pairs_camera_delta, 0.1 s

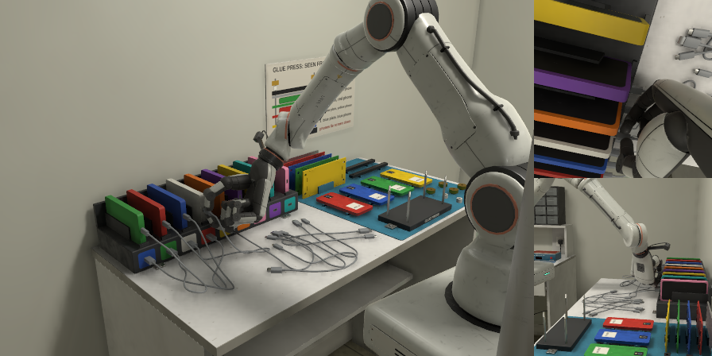R -151 84 1198, -92 31 -25, 23 93 28, 0, tips 17 54 152, 26 79 156, 9 64 89, -15 61 79, -31 59 72. Base. Camera 572, -2 -94 -34

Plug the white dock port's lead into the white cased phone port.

position x=-5 y=-3 z=+3 rotation rx=-0.5 ry=-0.3 rz=-0.7 thumb thumb_x=+11 thumb_y=+25 thumb_z=-14 index index_x=+6 index_y=-25 index_z=-16 middle middle_x=+0 middle_y=-1 middle_z=+1 ring ring_x=+0 ring_y=+0 ring_z=+0 little little_x=+1 little_y=-1 little_z=+0 | base forward=+0 left=+0 turn_left=+0.0
